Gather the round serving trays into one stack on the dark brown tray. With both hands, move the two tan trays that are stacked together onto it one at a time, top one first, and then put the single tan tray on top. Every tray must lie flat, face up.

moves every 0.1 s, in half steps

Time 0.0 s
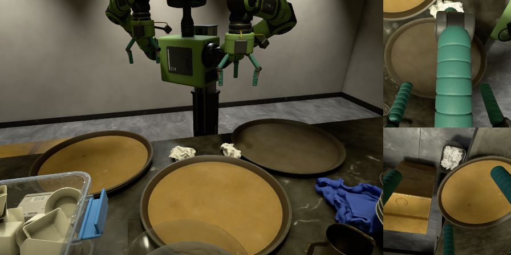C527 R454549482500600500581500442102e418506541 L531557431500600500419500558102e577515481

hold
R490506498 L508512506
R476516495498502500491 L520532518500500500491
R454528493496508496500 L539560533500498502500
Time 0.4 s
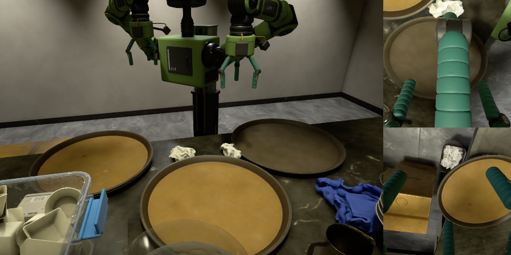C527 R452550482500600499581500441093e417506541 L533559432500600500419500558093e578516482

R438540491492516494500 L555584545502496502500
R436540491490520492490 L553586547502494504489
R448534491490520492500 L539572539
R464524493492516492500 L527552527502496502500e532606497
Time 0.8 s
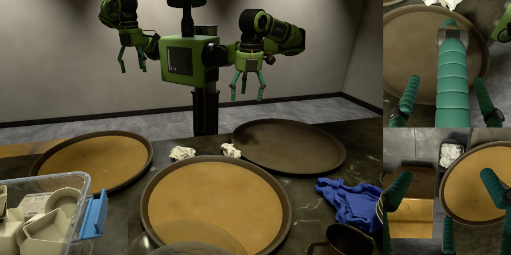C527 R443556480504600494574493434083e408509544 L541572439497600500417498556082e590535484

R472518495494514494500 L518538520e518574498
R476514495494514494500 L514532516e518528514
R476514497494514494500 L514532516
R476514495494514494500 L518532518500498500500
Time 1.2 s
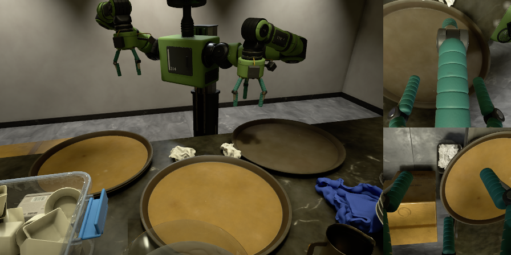C527 R439558480507599491569488428083e404511546 L543577442498600501417497555082e593542485

R476514497494512494500 L520532518500496502500
R474518495492514492489 L518538518502496502490e519452548
R454530491488526486500 L504566518502494504500
R432542486484538480478 L484594518504490506482
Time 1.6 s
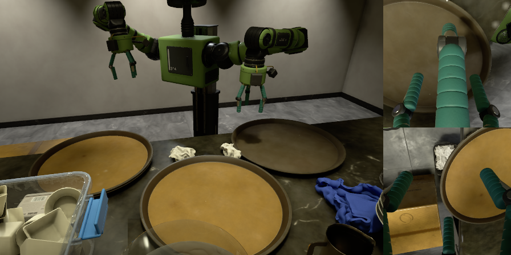C527 R434562479511598485560481422083e399513549 L545585445496600501415496553069e596535492

R418550484483544474500 L446588501502490506500
R416552484483544472500e435542554 L414562480502488506500
R422550486485542472469 L393534463502490506489
R426548484487540474500 L387516453504490508500e421670388
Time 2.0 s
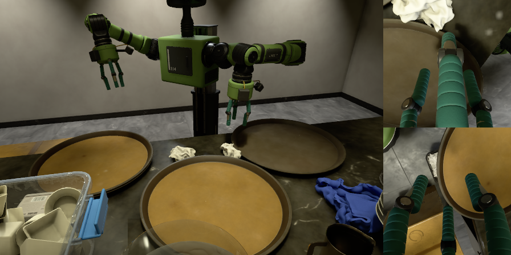C527 R421570476521594472536466413050e389520557 L532595442493600502413492548050e593545484

R430546486489538474490 L387508451504490508488e398648396
R426546486489540470500 L377500445504490506500e380602403
R416552486487542464493 L361496443502488506493e368554409
R406556486487546458500 L347494436502488506500e364514417
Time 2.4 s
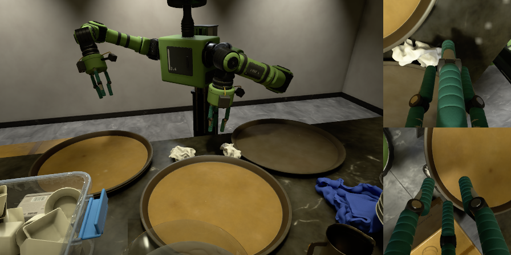C527 R409577474529587461509456410034e381528564 L513596433488599505410487542034e576566468

R400560484487546456500 L342494432502488506500e366486429
R402560484489546454500 L344496430502488506500e359478439
R404560484491544452500 L346496428502488508500
R406562482493542452500 L346500430502488508500
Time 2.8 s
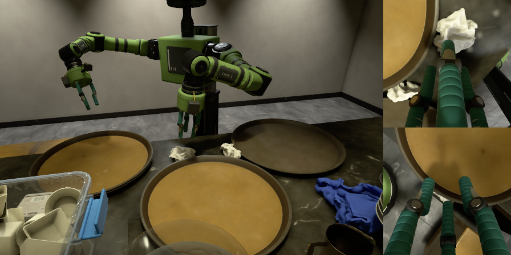C527 R393587471539576448475454415034e375540570 L488595422485599506408483536034e553564457

R408566482493538452500 L344504430502488508500
R418574482495532458500 L349518434502490506500
R434582482497524468500 L361534439502492506500
R456578485496514480500 L393552453500494504500
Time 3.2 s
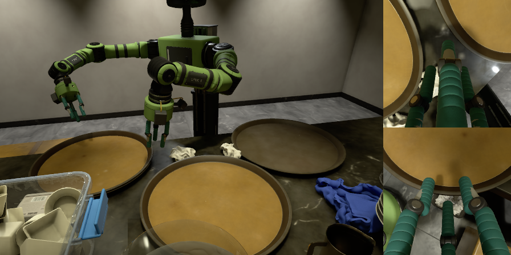C527 R380599468545565439451460422034e374552570 L464597412481598508407480531034e526561454

R478570487498508490500 L429562468
R494550492 L464556481
L486538490
R502510498
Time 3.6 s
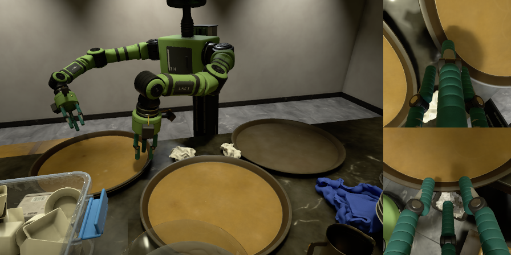C527 R379607467546563437449461424034e375559568 L457605409481598507407479530034e514561456

hold
hold
hold
R502520496500500500486 L498520500500500500494
R504538494 L498538500
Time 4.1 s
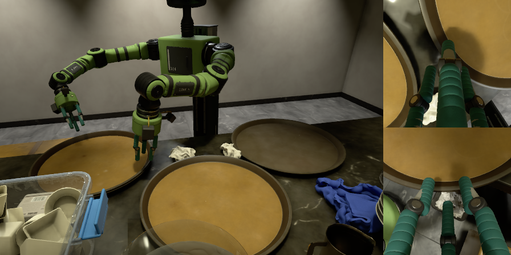C527 R379607467546563437449461424031e375559568 L457606409480598506407479530032e514562456

R508544488 L496546502
R508536484 L494542500
R510522484 L494530502
R508514486 L496522502
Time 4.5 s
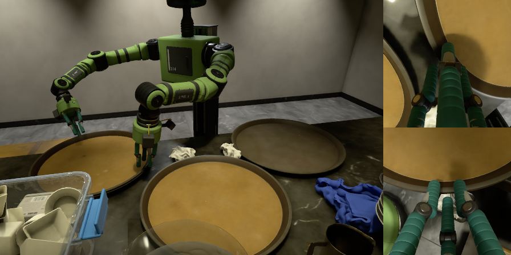C527 R380613465546563437449461423020e376563565 L456613409480598507407479530028e514565457

R506508492
R504506496 L500508500
R502502498
hold
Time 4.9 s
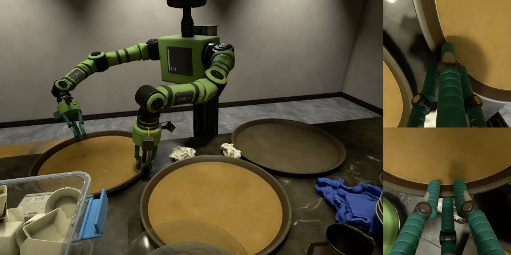C527 R381614463546563437449461424020e377563564 L456614409480598506407479530028e514566457

hold
R500500500500500500480 L500500500500500500472
hold
hold
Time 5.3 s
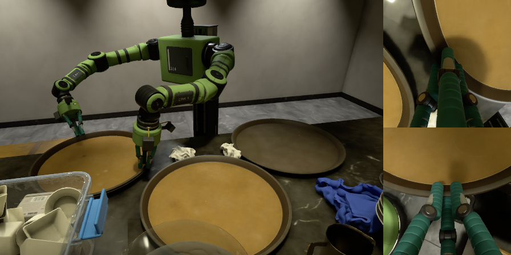C527 R381615464546563437448461424011e377563564 L456614409480598507407479530014e514566457

hold
hold
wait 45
R500498500
R500488500498498502500 L500490500
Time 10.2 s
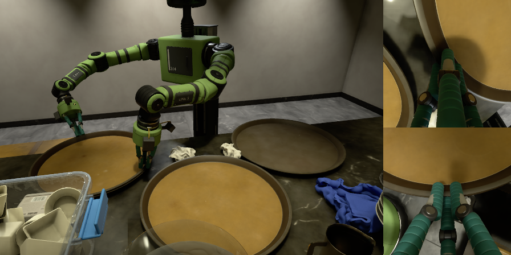C527 R381615464546563437448462424010e377563564 L456614409480598507407479529013e514566457

R500476500 L500478500496502500500
R500458500496498502500 L500458500496502502500
R502444502496498504500e494464512 L500442502
R502438504 L502436502496504502500
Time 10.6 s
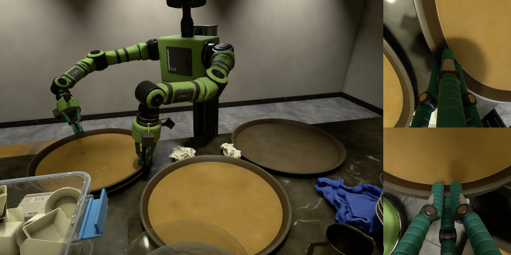C527 R381610463545563437448461424010e376561565 L456610409479598506407478529013e515564457

R500442504496498502500 L500440502496504500500
R500460502 L502460502496504500500
L500478500
hold
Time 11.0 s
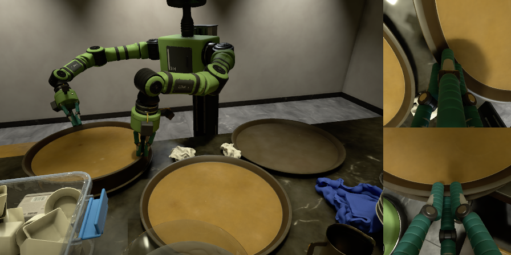C527 R381603463545563436448460424010e375556566 L456603409479598505407478529013e515561456

hold
hold
hold
hold
L502496502
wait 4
L502498502498506498500
hold
hold
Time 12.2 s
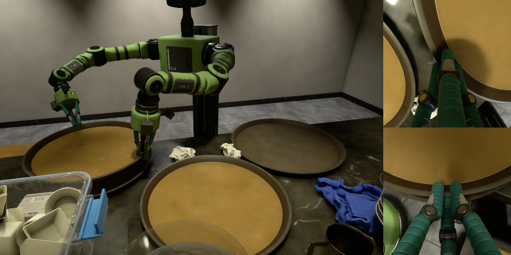C527 R381603463545563436448460424010e375556566 L456602409479598505407478529013e515561456

hold
hold
hold
L502498502498504500500
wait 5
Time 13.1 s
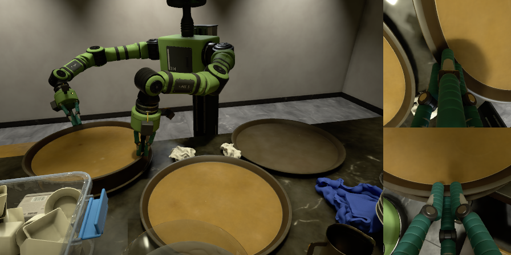C527 R381603463545563436448460424010e375556566 L456603409479598505407478529013e515561456

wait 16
Re500518504
Re500534502
Re502544506
Re502542502
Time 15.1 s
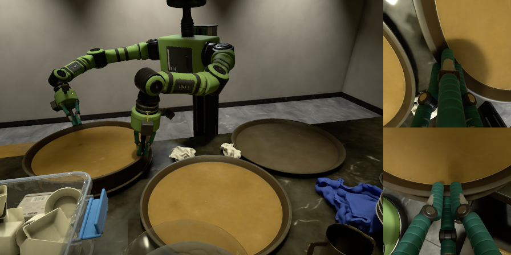C527 R381603463545563436449460424010e375560567 L456603409479598505407478530013e515561456

Re504542502 L500496502e502494500
Re506544500 Le500492498
Re508546498
Re510546496
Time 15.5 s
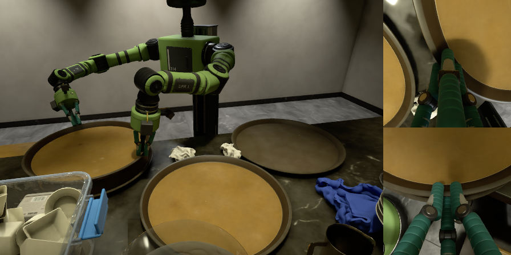C527 R381603463545563436448460424010e376567567 L456602409479598505407478530013e516560456

R508492502 L510490502
R520478502498496502500e504518502 L524478507
R542470503498494502500 L550470513498502500500
R570470506498492502500 L584474520498498500500
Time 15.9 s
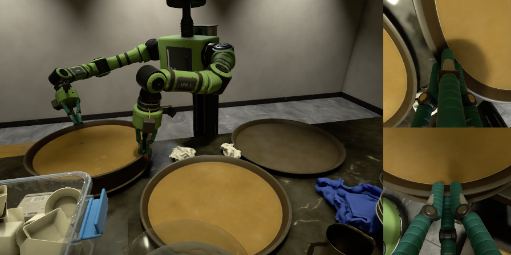C527 R383601463545563437449460424010e377571567 L458600409479598504407479529013e519560455

R598480506498490500500 L613482527498496500500
R616488507500488500500 L633492531500494498500
R624494507500486500500 L643496535500494498500
R626494507500486500500 L647498537500494498500
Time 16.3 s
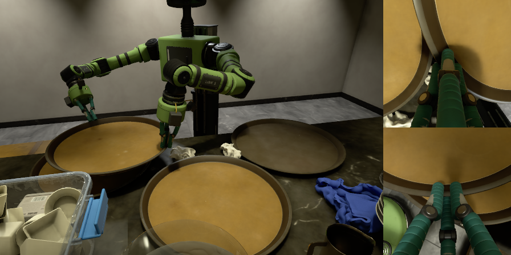C527 R399599464548563439452460422010e377571569 L477598414478598503406478525013e541565455

R628496509500486500500 L647498537500494498500
R630496509500486500500 L647496537500494498500
R630494507498486500500 L647496535500494498500
R630496507498486500500 L647498535500494498500
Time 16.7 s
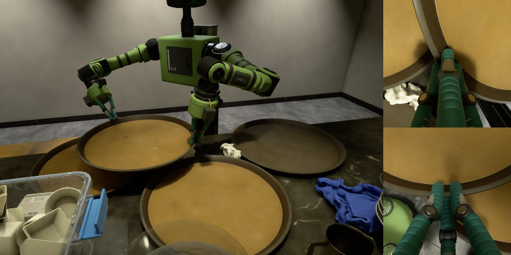C527 R420599465551563442457461419010e377572566 L500598419478597502404478519013e564565461

R630496507498486500500 L647498537500494498500
R630496507500486500500 L647498537500494496500
R630496505500486500500 L647496537500494496500
R632496505500486500500 L647496537500494496500
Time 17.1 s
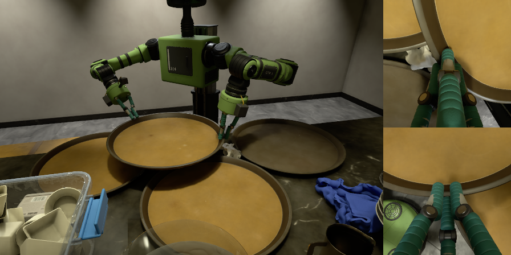C527 R438598466554563445461461417010e380572560 L521599424478597502404478514013e584558473

R632496505500486500500 L647496537500494498500
R632496505500486500500e535494437 L647496537500492498500e574424600
R632496505498486500500 L647494537498492498500
R632496505498486500500 L647494537498492496500
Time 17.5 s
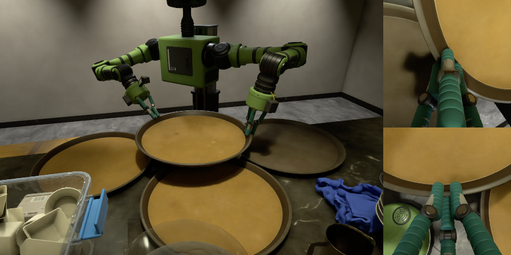C527 R461598466558564449467462414010e386572550 L547598431478597502403478507013e597546489

R634498505498484500500 L647496537498494496500
R634496505500484500500 L647498537500494496500
R634498505500486500500 L647498535498494496500
R634498505500486500500 L647498535498492496500
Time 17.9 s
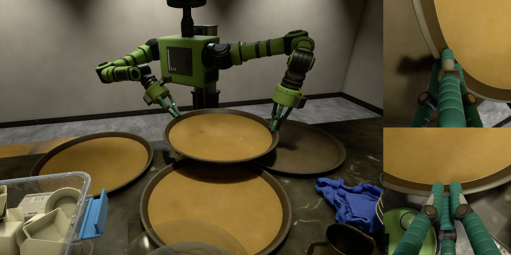C527 R482598467561564453472462412010e395572539 L570598436478598501402478501013e602538503

R634498505498486500500 L647496535498492496500
R634498505498486500500 L645496537498492496500
R634498503498486500500 L645496537498492494500
R634498503500484500500 L645498537498492496500
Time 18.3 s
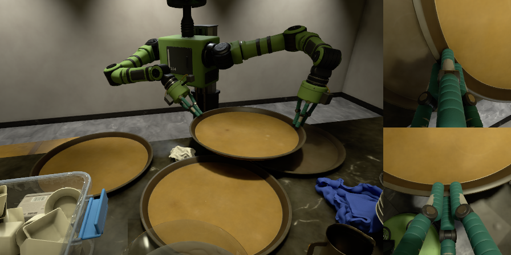C527 R504598467564564457477462410010e409572528 L593598442478598500402478495013e604535512

R636498503500484500500 L647498537498492496500
R636500503498486500500 L647498537496492496500
R632510505498486500500 L641510537496494496500
R620532505498488500500 L627530533496494494500
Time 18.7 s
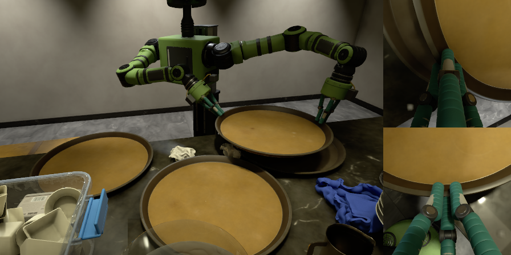C527 R526598467566564461483462409010e426572521 L616598448478598499403478489013e605537514

R596552504498490498500 L601552528498496494500
R562570501498492498500 L566568518
R532568501 L536568509
R510556502 L514554504496502496500
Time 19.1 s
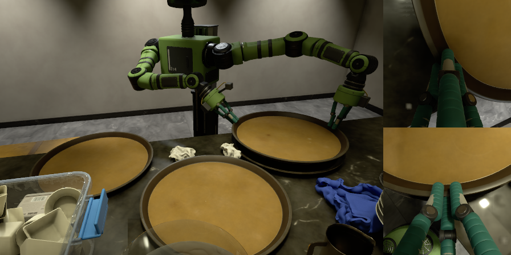C527 R538606467568564464486462408010e437576520 L629607451479598498403479486013e606542512

R502538504 L504536502
R500526504 L500524502
R498518504498498500500 L500516500
R498510502
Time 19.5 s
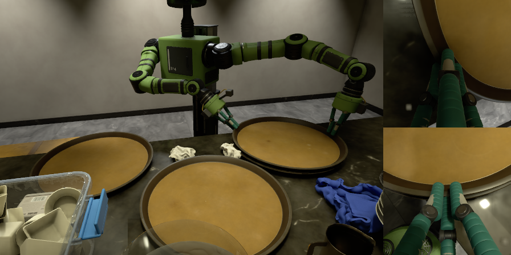C527 R539613468568563464487462408010e437579521 L630614452480598497403479486013e606544512

hold
hold
R502500502496496502500
hold
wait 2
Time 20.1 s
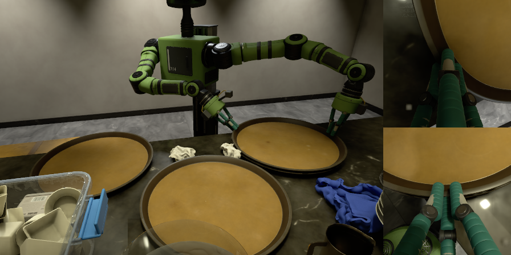C527 R538614467569563464487462408010e437580521 L630614451480598497403480486013e606544512

R502500502498498500500
hold
hold
R500496502
R502498502498498502513 L502502502500500502510
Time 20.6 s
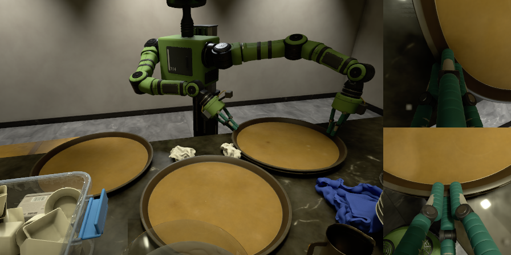C527 R538614468569563464486462408010e437580521 L630614451480598497403480486013e606544512

hold
hold
R498502500
R496496500500500500507 L502494498500500498507
